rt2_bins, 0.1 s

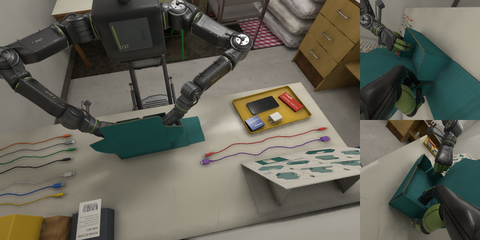R 480 -129 37, 16 4 -99, 3 100 5, 26, tips 15 22 124, 23 62 125, 6 63 124, -10 43 55, -22 41 52. L 509 95 40, 53 -2 -84, 1 100 -1, 0, tips 17 -43 104, 18 -57 109, 6 -45 63, -10 -43 56, -22 -42 51. Base. Camera 870 105 755, -52 5 -85, 17 98 -5

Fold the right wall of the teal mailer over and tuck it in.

0 128 126 134 128 130 128 178 128 128 128 129 129 129 128 129 128 128 128 132 128 128 127 128 128 128 128 128 128 254 128 128 128 128 128 128 128 128 128 128 128 128 128 128 128 128 128 128
